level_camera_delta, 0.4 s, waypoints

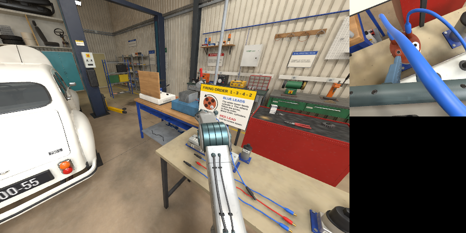R 306 477 750, 61 71 35, 47 3 -88, 23. Base. Camera 656, 0 43 90, 100 0 0

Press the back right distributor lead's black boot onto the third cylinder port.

R470554517500500500500 B500500499
